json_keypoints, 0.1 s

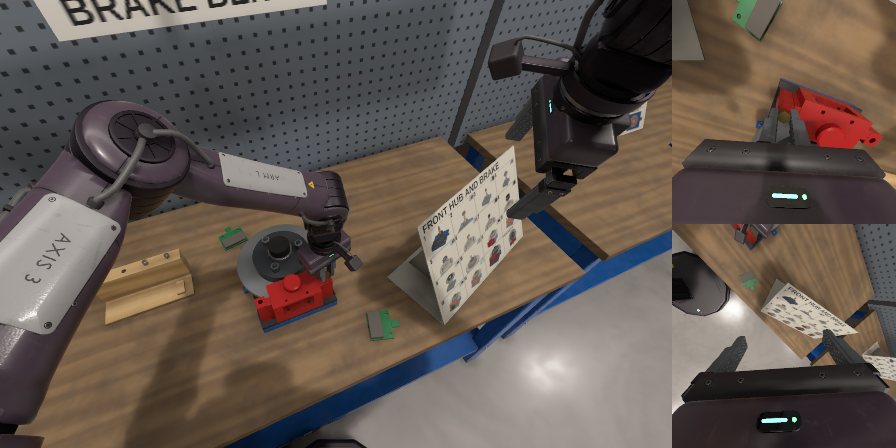R 444 -236 521, 29 0 -96, 94 -19 28, 110. L 521 23 131, 0 0 -100, -61 79 0, 16. Base. Head 0 50. Camera 133 -2 789, 63 0 -77, 0 -100 0
{"right": {"points": [409.2, -235.9, 636.0, 382.9, -223.4, 502.7, 505.0, -248.4, 539.6]}, "left": {"points": [521.2, 22.7, 251.1, 509.7, 37.1, 131.1, 531.8, 8.6, 131.0]}, "base": [0.0, 0.0, 0.000], "head": [-0.001, 0.879]}

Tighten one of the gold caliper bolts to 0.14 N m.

{"right": {"points": [409.1, -236.0, 636.1, 382.8, -223.5, 502.8, 504.9, -248.5, 539.8]}, "left": {"points": [520.7, 22.8, 251.3, 504.7, 43.2, 131.4, 535.4, 2.4, 131.2]}}
